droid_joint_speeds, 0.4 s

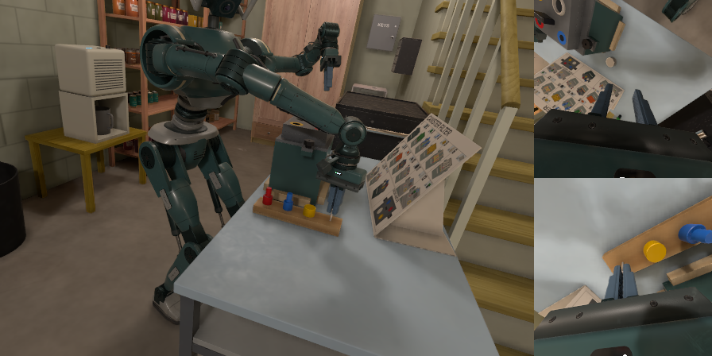R joints 93 11 -124 44 -63 70 118, 621 -158 62, 0 0 -100, -100 2 0, 4. L joints 84 80 -51 125 -72 93 -99, 365 284 317, 29 -29 -91, -46 79 -40, 36. Torso joints 341. Base. Camera 828 -886 433, -46 80 -39, 83 54 13

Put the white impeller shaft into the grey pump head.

[0.18, 0.05, 0.03, 0.12, 0.02, 0.13, 0.04, 1.00, 0.00, 0.00, 0.00, 0.00, 0.00, 0.00, 0.00, 0.67, 0.000, 0.000, 0.000, 0.000]
